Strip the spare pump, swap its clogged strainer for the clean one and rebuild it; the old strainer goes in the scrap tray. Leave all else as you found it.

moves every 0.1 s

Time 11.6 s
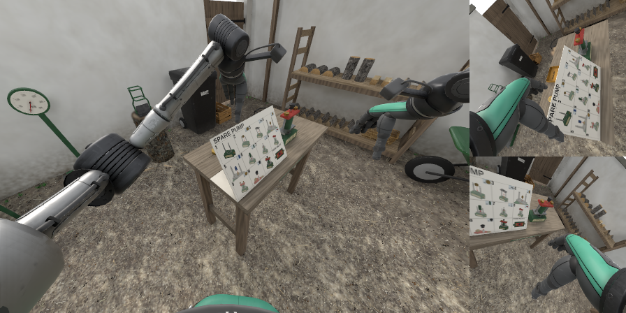C542 R589565340500600500509501600096t515488623i521606624m504606625r487607622l472604602e621546241 L502555372501600500491500400096t515512623i521394624m504394625r487393622l472396602e439553310 E505540

B505563411
B505562414
B505559417
B504557421
B504554425
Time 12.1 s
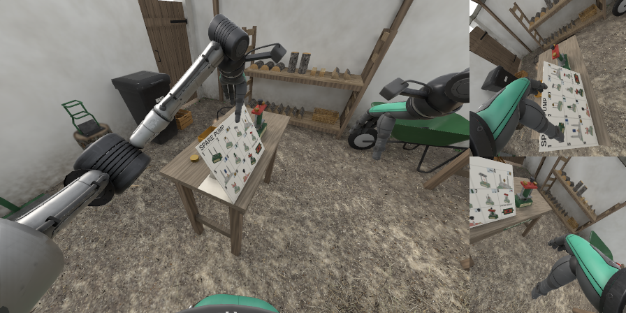C542 R589565340500600499509501600096t515488623i521606624m504606625r487607622l472604602e624546245 L502555372501600500491500400096t515512623i521394624m504394625r487393622l472396602e440553307 E505540

B503550430
B503546435
B502542441
B502539447
B501534453
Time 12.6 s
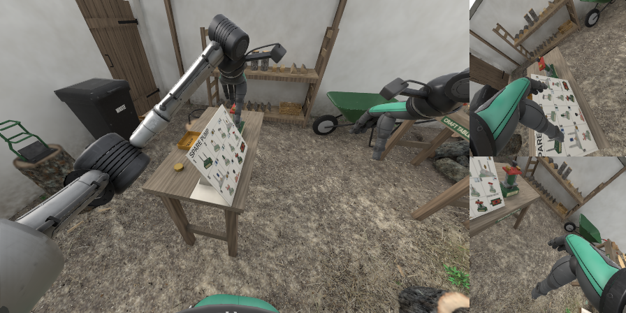C542 R589565340500600499509501600096t515488623i521606624m504606625r487607622l472604602e624546244 L502555371501600500491500400096t515512623i521394624m504394625r487393622l472396602e440553307 E505540

B501529459
B501524466
B501519474
B500514481
B500508489
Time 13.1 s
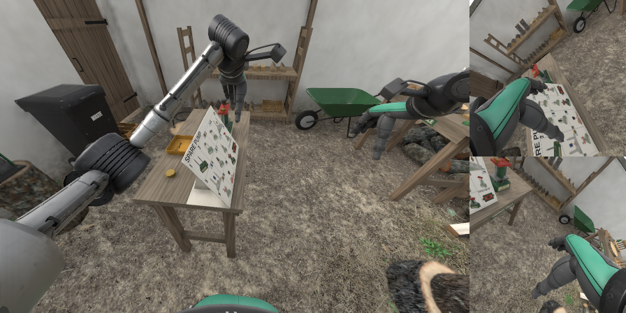C542 R589565340500600499509501600096t515488623i521606624m504606625r487607622l472604602e624546244 L502555371501600500491500400096t515512623i521394624m504394625r487393622l472396602e440553308 E505540

hold
hold
hold
hold
hold
